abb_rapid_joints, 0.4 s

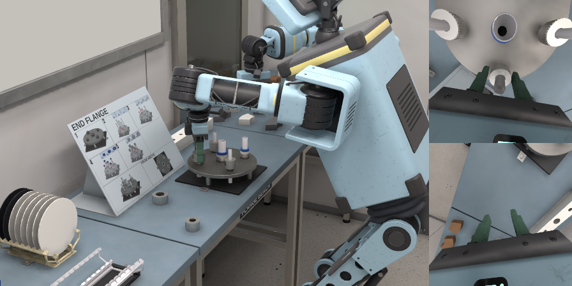R joints 122 58 -95 115 -88 87 103, 457 -274 166, 0 1 -100, 71 70 1, 44. L joints 125 16 -114 92 -83 68 108, 504 54 83, 0 0 -100, -57 82 0, 49. Torso joints 401. Base. Camera -411 1769 908, 42 -83 -37, -90 -45 -1
T_ROB_R: MoveAbsJ [121.5,58.0,-95.0,115.5,-88.2,87.4,102.9], vmax, fine, tool0;
T_ROB_R: g_MoveTo 43.6;
T_ROB_L: MoveAbsJ [124.7,16.2,-114.1,91.9,-83.1,67.9,107.6], vmax, fine, tool0;
T_ROB_L: g_MoveTo 49.1;
Set_torso [401.0];
Set_base [0.0,0.0,0.0];

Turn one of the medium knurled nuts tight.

T_ROB_R: MoveAbsJ [121.4,58.0,-95.1,115.4,-88.3,87.3,102.8], vmax, fine, tool0;
T_ROB_L: MoveAbsJ [126.8,15.0,-117.4,91.7,-80.5,65.3,158.2], vmax, fine, tool0;
Set_torso [401.8];
Set_base [0.1,-0.1,0.0];
